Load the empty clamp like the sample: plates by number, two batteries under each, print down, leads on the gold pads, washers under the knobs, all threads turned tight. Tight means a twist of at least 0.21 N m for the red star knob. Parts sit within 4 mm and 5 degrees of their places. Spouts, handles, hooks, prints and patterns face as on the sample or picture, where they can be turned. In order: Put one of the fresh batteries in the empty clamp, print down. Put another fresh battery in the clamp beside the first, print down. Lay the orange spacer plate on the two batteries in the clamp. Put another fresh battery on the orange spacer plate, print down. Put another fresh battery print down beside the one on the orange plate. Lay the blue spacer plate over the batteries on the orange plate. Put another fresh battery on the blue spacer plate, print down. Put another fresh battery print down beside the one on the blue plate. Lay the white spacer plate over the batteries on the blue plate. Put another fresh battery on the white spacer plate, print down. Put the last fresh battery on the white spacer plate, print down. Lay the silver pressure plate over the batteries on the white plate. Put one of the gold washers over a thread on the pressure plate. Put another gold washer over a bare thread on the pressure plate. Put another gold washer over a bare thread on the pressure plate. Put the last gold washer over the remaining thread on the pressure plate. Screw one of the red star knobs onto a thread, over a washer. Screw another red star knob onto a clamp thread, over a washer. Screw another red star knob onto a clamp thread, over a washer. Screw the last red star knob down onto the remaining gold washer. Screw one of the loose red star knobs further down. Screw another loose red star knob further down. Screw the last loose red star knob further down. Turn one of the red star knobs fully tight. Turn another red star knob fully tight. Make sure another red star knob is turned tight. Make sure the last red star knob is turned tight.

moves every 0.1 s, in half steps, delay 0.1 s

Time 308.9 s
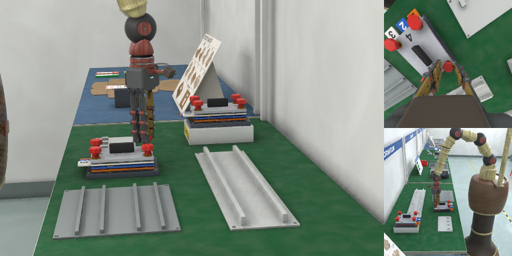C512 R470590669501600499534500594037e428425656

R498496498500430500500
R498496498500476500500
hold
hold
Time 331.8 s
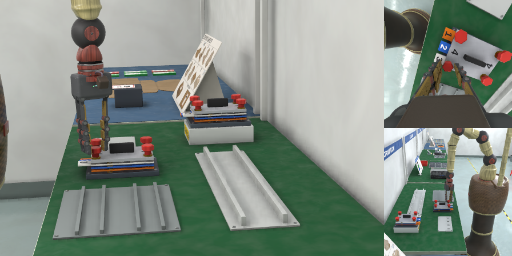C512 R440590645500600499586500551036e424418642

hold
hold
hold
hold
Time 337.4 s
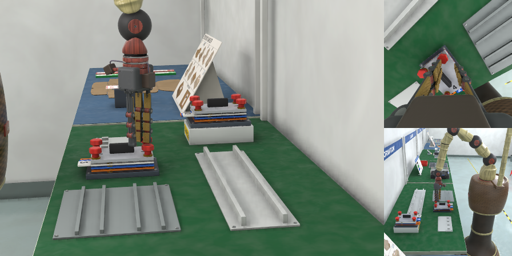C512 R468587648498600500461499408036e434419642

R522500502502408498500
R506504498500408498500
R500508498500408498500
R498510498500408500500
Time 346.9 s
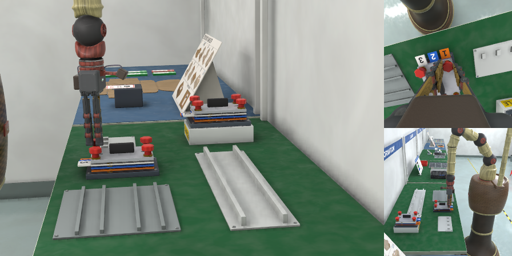C512 R438591666501600499509500600029e425418661

R498498498500588500500
R498498498500612500500
R498498498500618500500
R498498498500618500500
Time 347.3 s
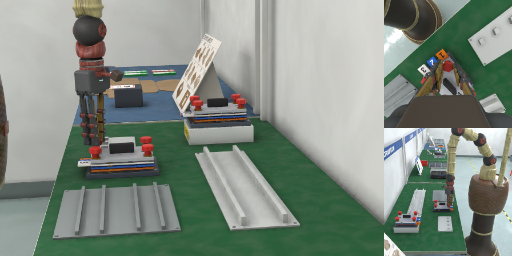C512 R438591666501600499556500583029e425418661

R498496498500618500500
R498496498498618500500
R498496498498618500500
R498496498500618500500
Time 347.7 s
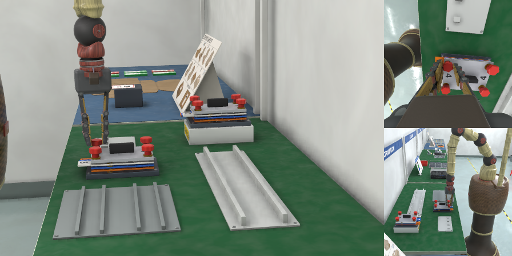C512 R438591666500600499599500514029e425418661

R498496498500618498500
R500496498500616498500
R500496498500616500500
R500496498500616500500
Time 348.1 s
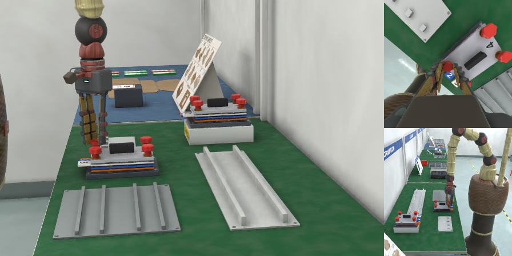C512 R438591666499600499577500436029e424418660

R500496498500618500500
R500496498500616498500
R500496498500616498500
R500496496500616498500
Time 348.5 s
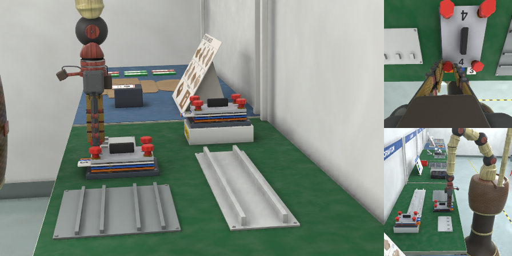C512 R437591666498600500504500400029e424419660

R502496496500618500500e508502503
R500496496500618500500e506502502
R500496496498618498500
R500496494498620498500
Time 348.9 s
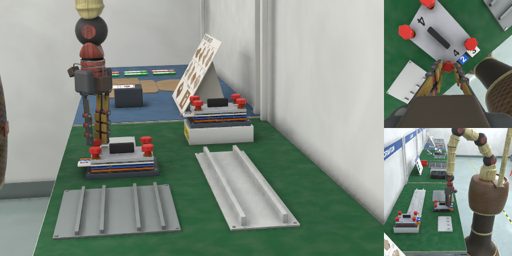C512 R437591666498600501430500429029e425418659

R500496494500614498500
R500496496500578498500
R500496496500540498500
R500498496500514498500
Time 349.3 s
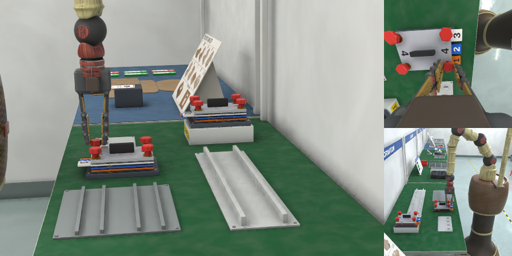C512 R438591666499600502400499493030e425418660

R500498496
hold
hold
R500498496500500498510
R500498496500500498507
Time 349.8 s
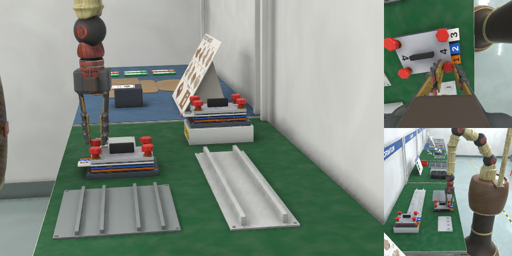C512 R437591666499600502400499500029e425418659

hold
hold
hold
hold
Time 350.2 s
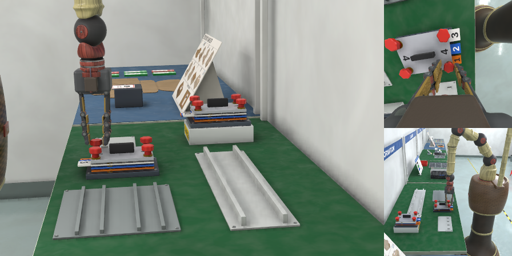C512 R438591666500600502400500500036e425418659

hold
R496494498500496500500
R498490498500494500500
R496486498500492500500
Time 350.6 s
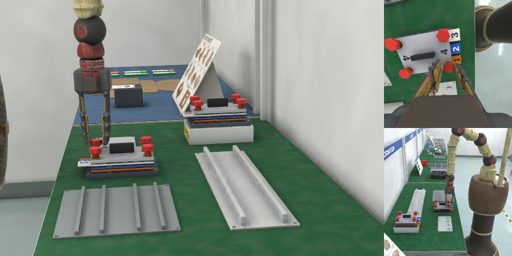C512 R438590666500600501400500499036e425418659

R496484498500492500500
R494484496500492500500
R497488492500492500500
R498492478500492500500
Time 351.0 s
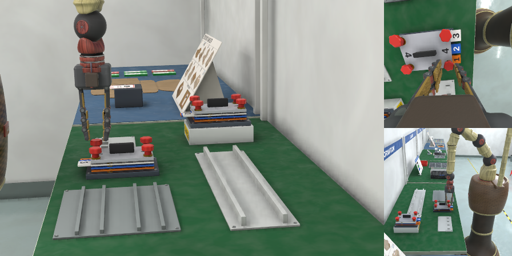C512 R438587666500600501400500493036e425415660

R501496460500492500500
R500500438502492500500
R503500426502492500500
R501498424500492500500
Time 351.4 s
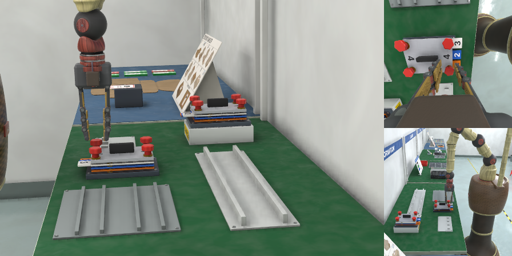C512 R439587659499600501401500488036e426414653

R501498434498492500500
R499504458498492500500
R498506478500492498500
R495508492500492498500
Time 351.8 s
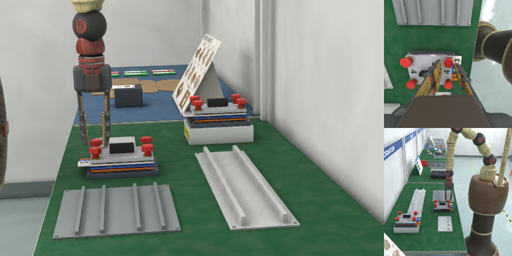C512 R440586646499600501402499482036e427414643

R492508495500490500500
R494512498500490500500
R498514498500492500500
R498510498500494500500
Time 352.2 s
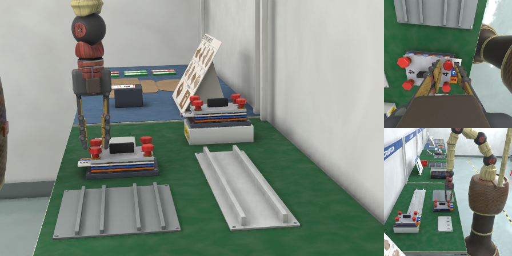C512 R440589645499600502403500475036e426416641

R498506498500492500500
hold
hold
hold
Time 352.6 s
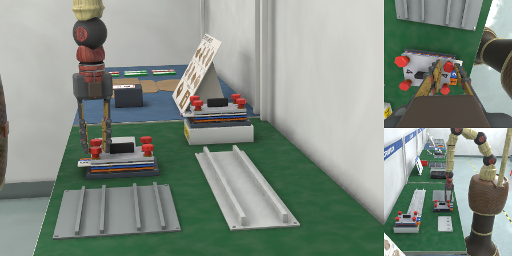C512 R440591645499600501404500471036e427418641

R496498500
R496498500500500500483
hold
hold
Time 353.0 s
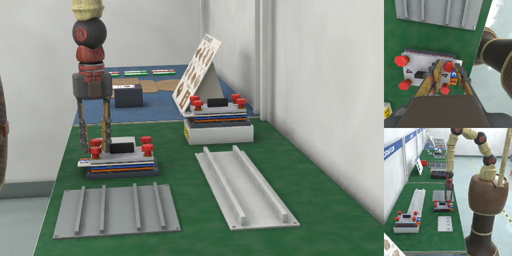C512 R440590645499600501404500471036e427418642

hold
hold
hold
R500498498
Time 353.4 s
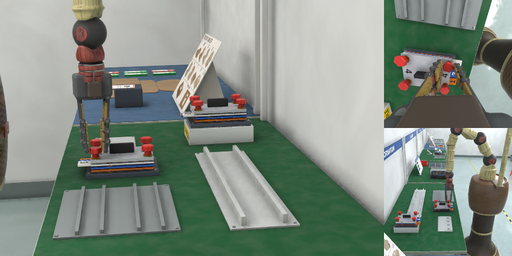C512 R440591645499600501404499471030e428418642

hold
R500498498500506498500
R500498498500538498500
R500498498500574498500
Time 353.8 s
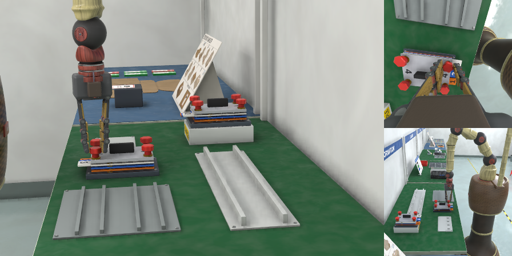C512 R440591645499600501404499472029e428418642

R500498496500596498500
R500498496500596498500
R500498496500568498500
R500498496500536498500
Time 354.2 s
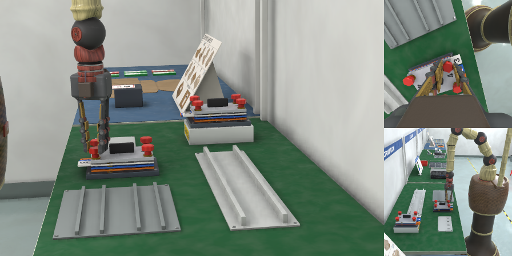C512 R440591645500600502404499529029e427418642

hold
hold
R500498494498544498500
R498498494498582498500
